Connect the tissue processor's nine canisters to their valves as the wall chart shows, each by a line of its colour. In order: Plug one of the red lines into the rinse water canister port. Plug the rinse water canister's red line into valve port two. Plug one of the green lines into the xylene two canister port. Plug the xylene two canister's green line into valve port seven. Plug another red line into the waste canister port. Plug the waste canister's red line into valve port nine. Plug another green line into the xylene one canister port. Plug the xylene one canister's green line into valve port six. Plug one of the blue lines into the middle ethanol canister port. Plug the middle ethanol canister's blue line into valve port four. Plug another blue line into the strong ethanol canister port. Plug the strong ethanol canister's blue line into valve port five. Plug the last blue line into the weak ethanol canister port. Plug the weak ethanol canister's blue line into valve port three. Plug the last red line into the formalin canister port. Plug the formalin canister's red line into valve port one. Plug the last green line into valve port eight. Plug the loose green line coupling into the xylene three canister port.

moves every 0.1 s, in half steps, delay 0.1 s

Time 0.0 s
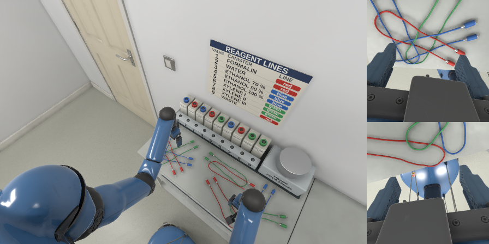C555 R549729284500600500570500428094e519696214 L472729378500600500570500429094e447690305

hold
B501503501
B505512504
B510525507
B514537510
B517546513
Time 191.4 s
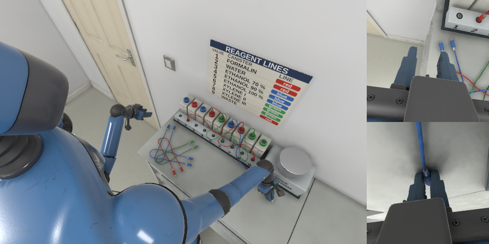C555 R597764305528588462582500558012e520685285 L435717419541574552578500438034e393699315

R499460503515508495500
R490436508526514489500
R479424518535518485500
R455438540539520486500
R434462564540522488500
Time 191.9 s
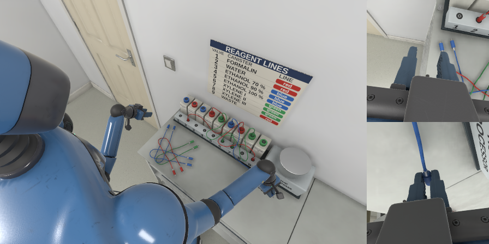C555 R592749310533593482587477543012e507693276 L435717419541574552578500438034e393699315

R422482579541522489500
R419490582542522491500
R419494582540520494500
R421494582541520496500
R420494580541520496500
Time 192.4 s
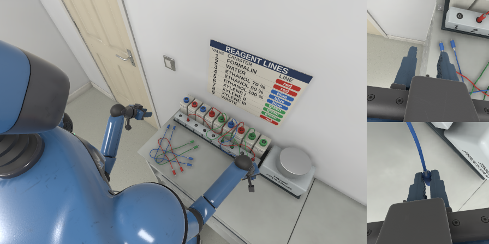C555 R571746332540591510590459513012e491698270 L435717419541575552578500438034e393699315

R419492581542520498500
R419492581542518500500
R419492582542518500500
R419494582542518500500
R419494582543516501500
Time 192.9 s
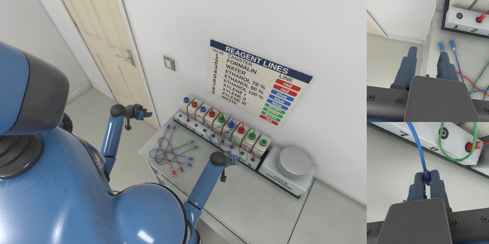C555 R550744352545583533589459483012e484699265 L435717419541574552578500438034e393699315

R420492580542514504500
R419492581543514506500
R419492581543514508500
R419492581543512508500
R419492582543512508500
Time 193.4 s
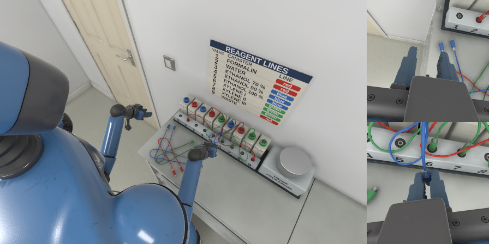C555 R528741374548567557586475456012e481700263 L435717419541574552578500438034e393699315

R423492581543510508500
R440494581538508510500
R461498580529506509500
R493500575519504506500
R519506565
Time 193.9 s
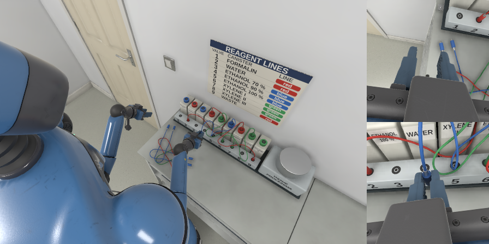C555 R513740398550547573583499444012e480698277 L435717419541574552578500438034e393699315

R529506551503500501500
R526504537
R515502518
R504500505
hold
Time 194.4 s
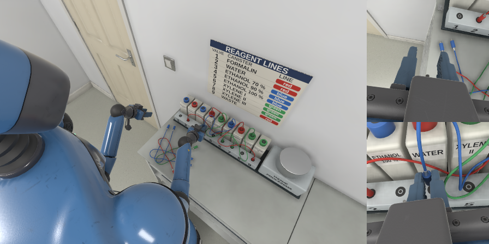C555 R518742407549547573583500444012e482695287 L435717419541575552578500438034e393699315

hold
R502510499
R504522499
R504522499
R500518500
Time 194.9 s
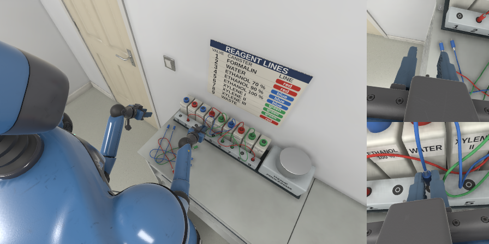C555 R519745407549547573583500444012e482695287 L435717419541575552578500438034e393699315

R499516498
R499518498498500501500
R499528498496500501500
R499538498495500504500
R499538498
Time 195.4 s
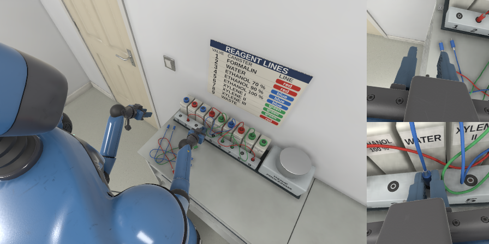C555 R519749407550547573583500444012e482693290 L435717419542574552578500438034e393699315

hold
hold
R500514500496500501500
R500502500500500500510
R500498500500500500508
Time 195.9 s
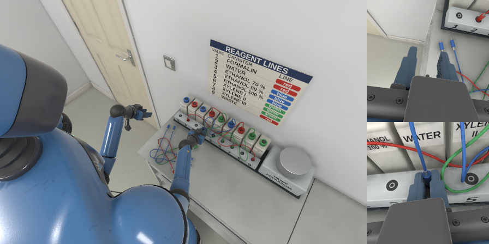C555 R519749407550546573583500444012e482694289 L435717419541574552578500438034e393699315

R498498501
hold
hold
R503496501504500499500
R503494503505500496480
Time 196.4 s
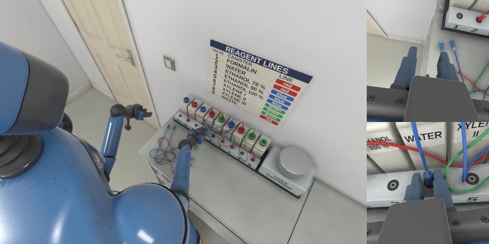C555 R518749407550546574583500444020e482694289 L435717419541574552578500438034e393699315

hold
hold
hold
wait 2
R500504500499500503500
R500514500497500503500
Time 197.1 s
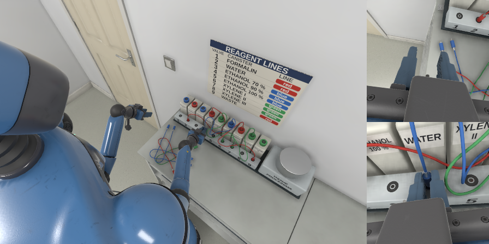C555 R519749407550545574583500444012e482694289 L435717419541574552578500438034e393699315

R499534498495500504500
R499550498493500505500
R499554498489498506500
R499550498
R499534498491498505500
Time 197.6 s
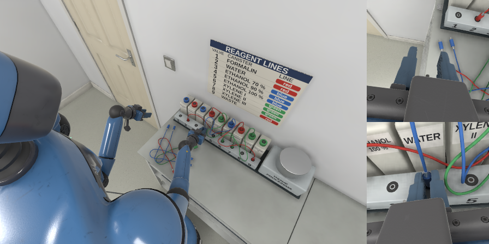C555 R519749407551544574583500444012e482693291 L435716418542574553578500438034e393699315

R499516498496498501500
R500502500498498501500
R500492500500500500500
R500490500
hold
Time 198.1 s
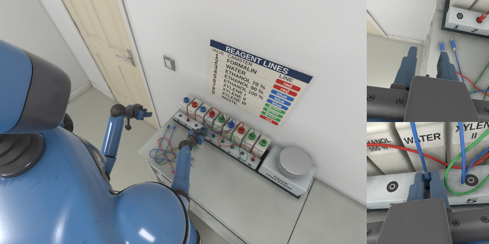C555 R519749407550544574583500444012e482694289 L435717420541575552578500438034e393699315

R498490501
hold
R498490501504500499522
hold
hold
hold
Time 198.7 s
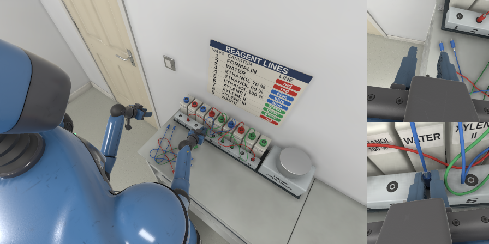C555 R519749407550544574583500444012e482694289 L435717420541575552578500438034e393699315

hold
hold
R500502494
R493488486
R484470474
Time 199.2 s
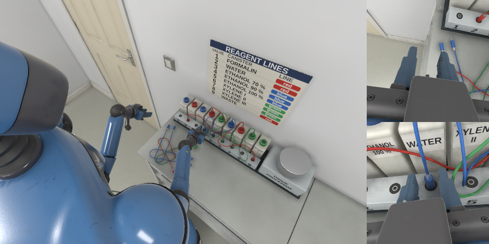C555 R518747406551543575583500444034e482695287 L435717419541574552578500438034e393699315

R473448461
R464432447497498497500
R459428438487496492500
R459440438473492484503
R468472454457484475500
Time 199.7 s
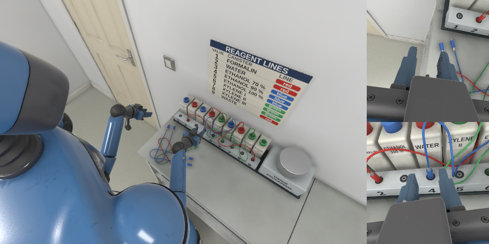C555 R509731393551546573584493446034e479699270 L435717419542574552578500438034e393699315

R480506469444478469506
R485522478438474469500
R486524479437472472500
R484524480437470474500
R484524478438468476504
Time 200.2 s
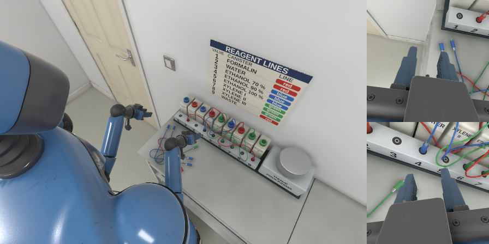C555 R504733385551567554584449482040e478698275 L435717419541575552578500438034e393699315

R485524478437464480500
R485522478439462484503
R485524478438462486500
R484524478438460488500
R484522478440458492500
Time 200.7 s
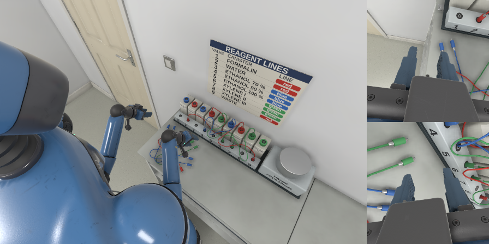C555 R500739380550581530572442538047e477696283 L435717419541574552578500438034e393699315

R485522478439458497504
R485524476438458499500
R487524475441458502500
R488532468449462506500
R492540460459468504500
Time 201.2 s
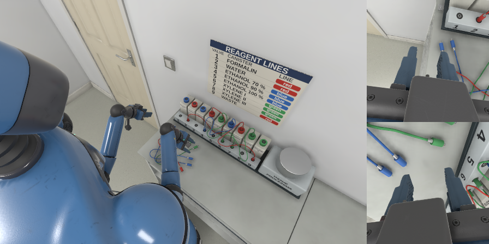C555 R496747373546589497541481589051e476692295 L435717419541574552578500438034e393699315

R495538462472480504500
R497528469484488504500
R500514483
hold
hold
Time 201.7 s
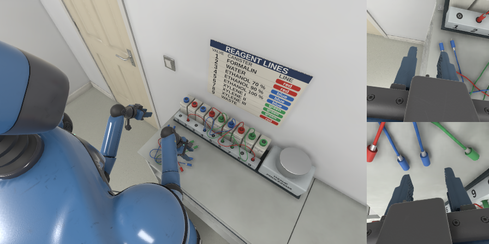C555 R495754365545588487528500596051e476692293 L435717419541574552578500438034e393699315

hold
R500500500
R500504500500500500483
R500518500
R500532500500498500500
R501534497
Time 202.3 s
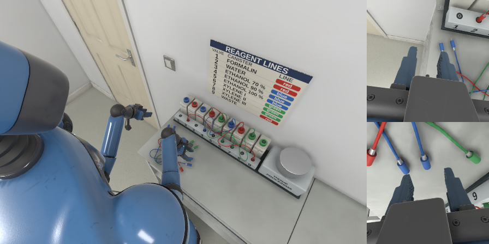C555 R495758365545588487528500596036e476692294 L435717419541574552578500438034e393699315

R499530498500498500500
R500528500
R500524500
R500512500
hold
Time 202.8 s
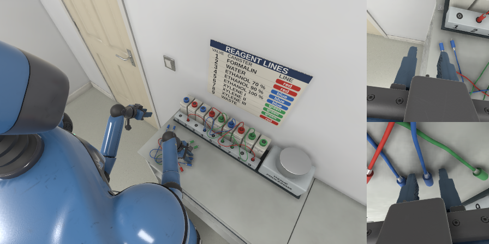C555 R495765365545588487527500596034e475691295 L435717419541574552578500438034e393699315

R500504500500500500466
hold
hold
hold
hold
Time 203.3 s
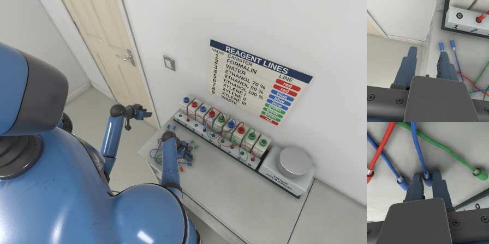C555 R495765365546588487527500596013e475691296 L435717419541574552578500438034e393699315

hold
hold
hold
R501482502506500504500
R497458503514502510500
R486432507526508520500
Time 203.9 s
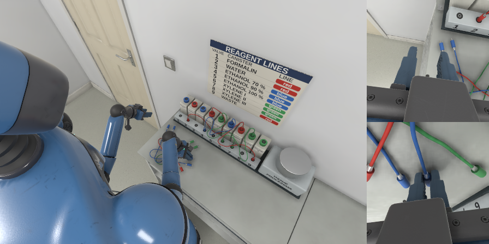C555 R495762365543590490527497596012e476692294 L435717419541575552578500438034e393699315

R470416511538512529500
R454412514548516538500
R444418520553518547500
R439420526555518552500
R440416528554516555500
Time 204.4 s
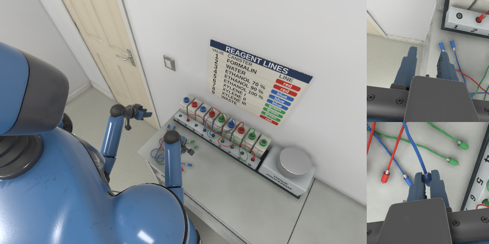C555 R484740369512596526545472585012e478697277 L435717419542574552578500438034e393699315

R451406529550516556500
R462394529548516557500
R476386528543512553500
R488382526537508548500
R499382526532506546500
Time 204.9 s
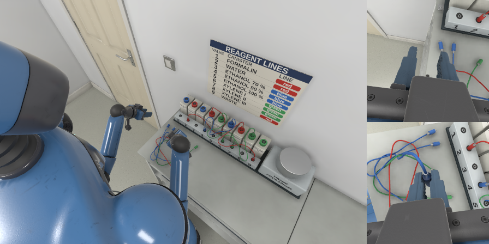C555 R473709377472568567573470561012e480699265 L435717419541574552578500438034e393699315

R507382525528506541500
R513382523526504537500
R515382522526504537500
R517380524524504538500
R519382523524502538500
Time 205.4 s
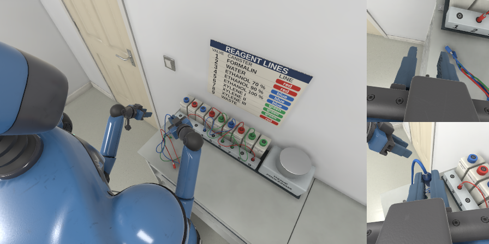C555 R475680383456540580583484553012e482699269 L435717419542574552578500438034e393699315

R520382520524500536500
R518382515520498533500
R522382503513500523500
R529384492507502512500
R529384481504500505500
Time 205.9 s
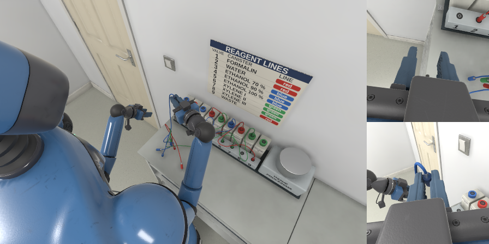C555 R481647386449512585586499552012e488696281 L435717419541574552578500438034e393699315

R530386476
R532388476
R532388476
R531388474
R529386475
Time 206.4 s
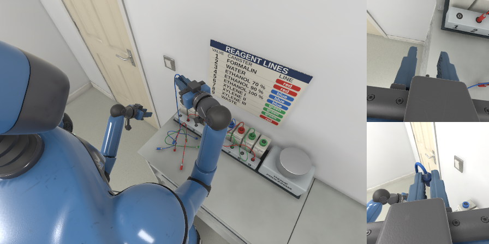C555 R491613379449511585586500552012e507681305 L435717419541574552578500438034e393699315

R529386475
R532388476
R530394476
R526402478
R521424482
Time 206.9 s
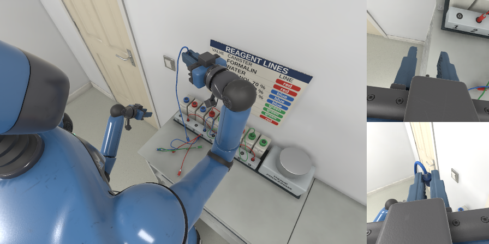C555 R498586373449511585586500552012e523661317 L435717419541574552578500438034e393699315

R513448489
R506474494
hold
hold
hold
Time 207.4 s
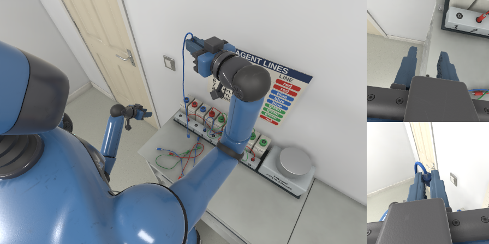C555 R501576370449511585586500552012e530650320 L435717419541574552578500438034e393699315

hold
R500498500
hold
hold
hold
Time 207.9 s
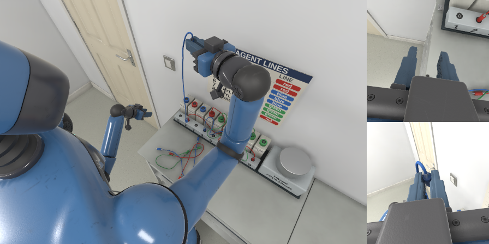C555 R501576370449511585586500552012e530650320 L435717419541574552578500438034e393699315

hold
hold
hold
hold
hold
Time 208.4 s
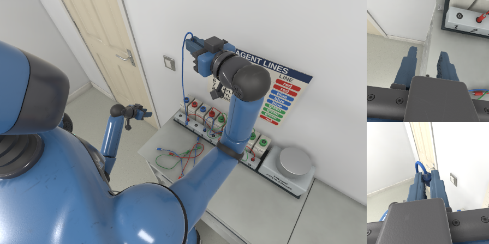C555 R501576370449511585586500552012e530650320 L435717419541574552578500438034e393699315

hold
hold
hold
hold
hold
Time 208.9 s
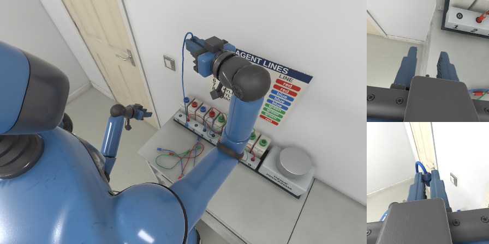C555 R501576370449511585586500552012e530650320 L435717419541574552578500438034e393699315

hold
hold
hold
hold
hold
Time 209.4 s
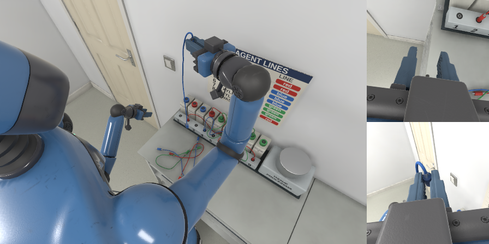C555 R501576370449511585586500552012e530650320 L435717419541574552578500438034e393699315

hold
hold
hold
hold
hold
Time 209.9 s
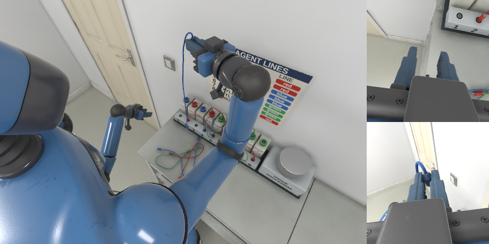C555 R501576370449511585586500552012e530650320 L435717419541574552578500438034e393699315

hold
hold
hold
hold
hold
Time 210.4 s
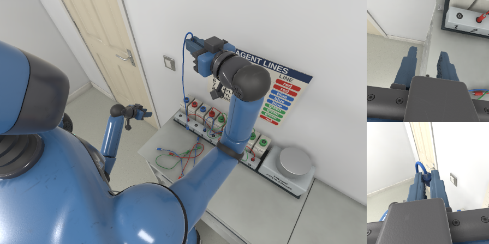C555 R501576370449511585586500552012e530650320 L435717419541574552578500438034e393699315

hold
hold
hold
hold
hold
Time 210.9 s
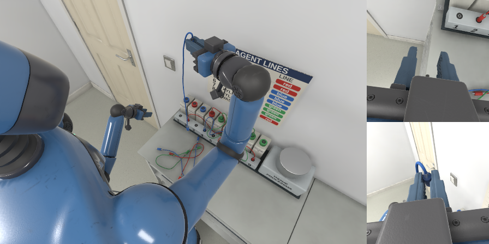C555 R501576370449511585586500552012e530650320 L435717419541574552578500438034e393699315

hold
hold
hold
hold
hold
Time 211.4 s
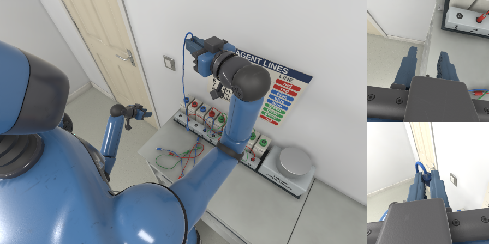C555 R501576370449511585586500552012e530650320 L435717419541574552578500438034e393699315

hold
hold
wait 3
R507518489
R517538477
R527560463
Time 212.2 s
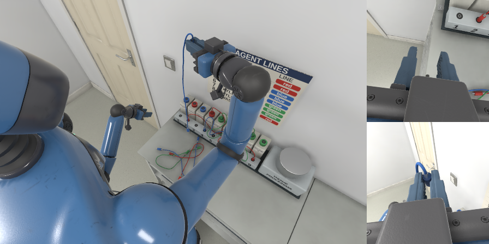C555 R502579369449511585586500552012e531654316 L435717419541574552578500438034e393699315

R536576453
R540588445
R541592443
R542594444
R542594444
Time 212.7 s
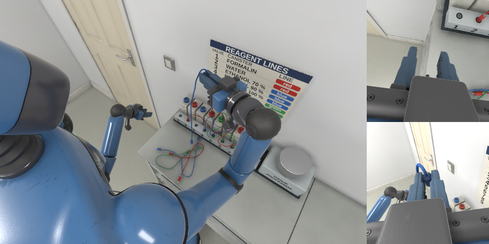C555 R512602355449510585586500552012e528676293 L435717419541575552578500438034e393699315

R540594445
R540594445
R542594444
R540596447
R532596459496502499500
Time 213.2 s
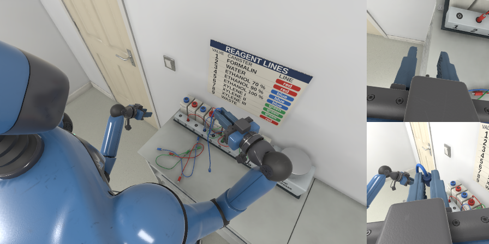C555 R523628340449510585586500552012e514691272 L435717419542574552578500438034e393699315

R522594473494504500500
R510594488491504499500
R501596497489506498500
R499596503487508498500
R498594511485510499500
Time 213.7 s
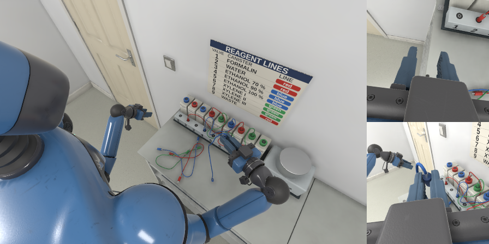C555 R527652335452515586587502549012e500697265 L435717419541575552578500438034e393699315

R492584537480516499500
R486572567474522499500
R481562590471528498500
R479554601471534496500
R478550604473536497500
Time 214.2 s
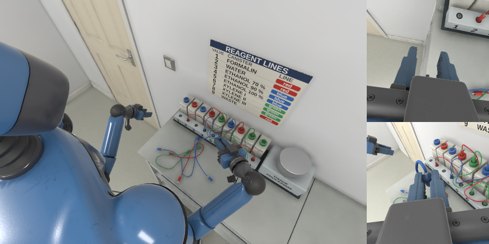C555 R524676351470536588595510529012e487699263 L435717419541574552578500438034e393699315

R478548604478538497500
R480548603482540496500
R480546603483540495500
R480546603488540496500
R478546604492542496500
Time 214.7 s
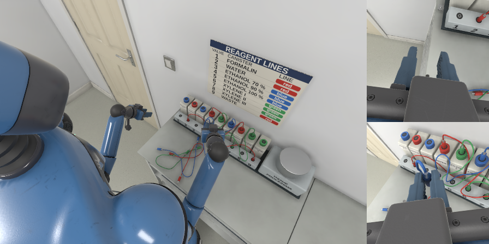C555 R518690379502554584599509492012e485699270 L435717419541574552578500438034e393699315

R478544604494542496500
R478544604495542493500
R478544604499542492500
R477544602504540492500
R484540597508536493500
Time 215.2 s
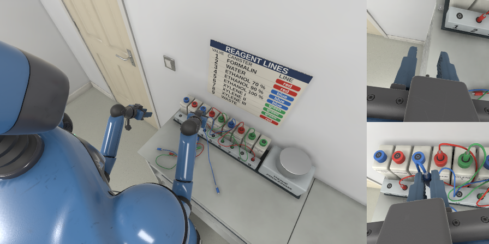C555 R513704407537557574589502454012e482694290 L435717419541575552578500438034e393699315

R492536590508530493500
R507532578507520495500
R522528566504512499500
R529520551
R526512537
